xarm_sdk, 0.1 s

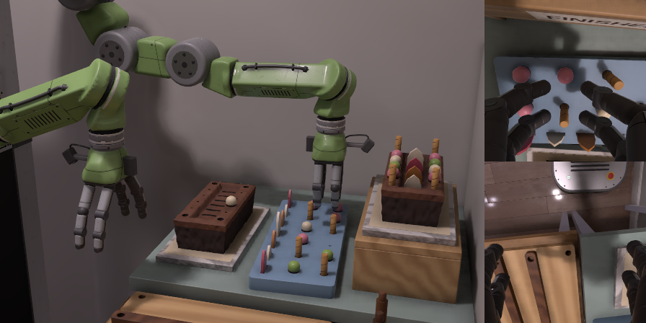R 337 -153 117, 0 0 -100, 0 100 0, 126, tips 18 -74 147, 18 74 147, -18 74 147, -18 -74 147. L 644 206 79, 0 0 -100, 14 -99 0, 31, tips 18 23 146, 18 -23 147, -18 -24 147, -18 24 146. Base. Camera 919 -1035 587, -34 89 -32, 93 36 0
right.set_servo_cartesian([337.2, -153.3, 116.9, -180.0, -0.1, 180.0])
right.set_gripper_position(850)
right.move_thumb(18.4, -73.8, 146.7)
right.move_index(18.4, 73.6, 146.7)
right.move_middle(-18.4, 73.6, 146.7)
right.move_ring(-18.4, -73.6, 146.7)
left.set_servo_cartesian([643.9, 205.6, 79.3, -179.9, -0.1, 7.9])
left.set_gripper_position(207)
left.move_thumb(18.4, 23.4, 146.5)
left.move_index(18.4, -23.4, 146.6)
left.move_middle(-18.4, -23.8, 146.9)
left.move_ring(-18.4, 24.0, 146.3)
base.move(0.0, 0.0, 0.0)

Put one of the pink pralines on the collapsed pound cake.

right.set_servo_cartesian([337.5, -153.2, 116.7, -180.0, -0.1, 180.0])
left.set_servo_cartesian([644.7, 206.1, 55.4, -179.9, -0.2, 7.9])
left.set_gripper_position(210)
left.move_index(18.4, -23.4, 146.3)
left.move_middle(-18.4, -23.6, 146.5)
left.move_ring(-18.4, 24.1, 146.4)
base.move(0.2, 0.0, 0.0)
